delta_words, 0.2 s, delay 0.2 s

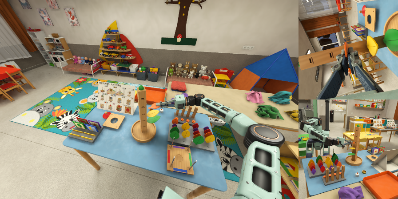R 69 500 532, -98 21 3, 21 98 6, 3. Base. Camera 793, 0 64 77, 100 0 0

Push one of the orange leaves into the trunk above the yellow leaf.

R left 20 down 5 near 7 close 3 B500500500
